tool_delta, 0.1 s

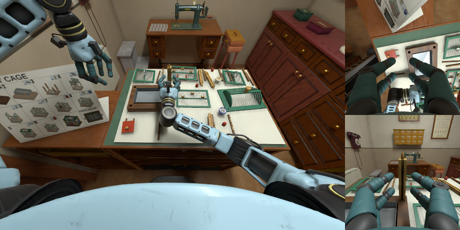R -16 400 465, 1 1 100, 100 -1 -1, 34, tips 19 -25 131, 19 26 131, -19 25 131, -19 -25 131. L -256 280 342, 0 100 0, 20 0 98, 26, tips 19 21 131, 19 -22 131, -19 -21 131, -19 21 131. Base. Head 1 57. Camera 540, 0 84 54, 100 0 0

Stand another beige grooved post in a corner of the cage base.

R500500500500500500499t500500500i500500500m500500500r500500500 L500500500500500500499t500499500i500500500m500500500r500500500 B500500500 E498500
